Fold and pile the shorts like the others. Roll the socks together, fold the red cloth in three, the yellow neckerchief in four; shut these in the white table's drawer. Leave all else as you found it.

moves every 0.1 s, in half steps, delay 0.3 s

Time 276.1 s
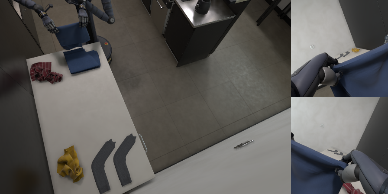C564 R346796537552578465533444424000t520546621i520563626m504559624r487554622l473556609e242764610 L392796558490578438467556576000t516454621i522439626m502441626r487448622l473447609e451824617

R509524479506500503500 L511524479506498503500
R512520478506500503500 L510522477508500503500
R512520476508500503500 L512520476508500503500
R510520473508500503500 L512520476507500505500
R510520473508500503500 L512520476505500505500
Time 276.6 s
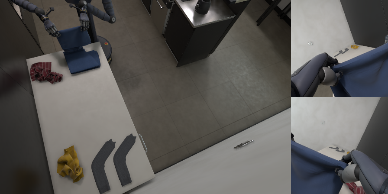C564 R348802533551580469534448421000t519546621i520563626m504559624r487554622l473556609e245770605 L394802553489581442465551578000t516454621i522439626m502441626r487448622l473447609e453825621

R512520476508500503500 L512520476506500503500
R512520478505500505500 L512520476508500503500e513492494
R510520477505500505500 L512518476508500503500
R510520475508500503500 L512518476508500503500
R510518475508500503500 L510520477508500503500
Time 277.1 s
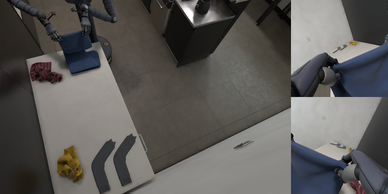C564 R351808526549584475536455418000t519546621i520563626m504559624r487554622l473556609e249775598 L397808547486584447464545582000t516454621i522439626m502441626r487448622l473447609e456824622

R510520475508500503500 L510520477506500503500
R512520476508500503500 L512522478506500503500
R512520476508500503500 L512520476508500503500
R512520476506500503500 L512520476508500503500
R510520477506500503500 L512520478508500503500
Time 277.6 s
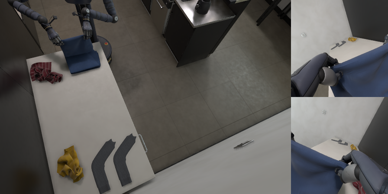C564 R354814520546587481537462415000t519546621i520563626m504559624r487554622l473556609e254778591 L400814540483587453463538585000t516454621i522439626m502441626r487448622l473447609e459823621

R507516479506500503500 L511518479506498503500
R507514483506500503500 L509514483506500503500
R506510487504500503500 L506510487504500503500
R505506491504500501500e506494489 L505506491
R503504496 L501502496502500500500
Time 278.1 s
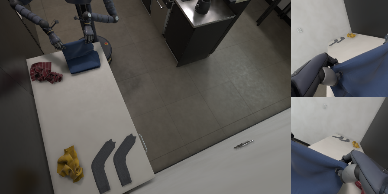C564 R357820513543589487538469413000t519546621i520563626m504559624r487554622l473556609e260780585 L403820534480589459462531587000t516454621i522439626m502441626r487448622l473447609e460822620

L500500500
hold
hold
hold
hold
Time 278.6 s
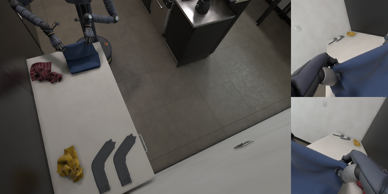C564 R358821512543590489538471412000t519546621i520563626m504559624r487554622l473556609e261779583 L404821532480590461462529588000t516454621i522439626m502441626r487448622l473447609e460821619

hold
R500502498 L500504498
R501506494502500502500 L503506494502500500500
R506510489 L506510489e507494495
R509514483504500503500 L509512483504498503500e507494493
R509518479506500503500 L509518479506498503500
R510520477506500503500 L510520477506500503500
R512520476506500503500 L512522476506500503500
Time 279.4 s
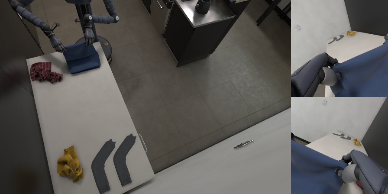C564 R358823510542590490539472412000t519546621i520563626m504559624r487554622l473556609e262780582 L404823530480590462462528588000t516454621i522439626m502441626r487448622l473447609e461821619

R510522475506500503500 L512522476508500503500
R510520475506500503500 L512520476508500503500
R512522476508500503500 L512520476508500503500
R512522476508500503500 L512522476508500503500
R512520474508500503500 L512522476508500503500
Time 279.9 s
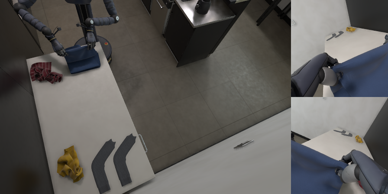C564 R361829504540592495539478411000t519545621i520563626m504559624r487554622l473556609e268781577 L407829524477592468461522589000t516454621i522439626m502441626r487448622l473447609e461820617

R510520473508502503500 L512520476508500503500
R510520475508502503500 L512522476508500503500
R512520476508500503500 L512522474507500505500
R512520474509500505500 L512520474507500505500
R510522473509500505500 L512520474510500504500
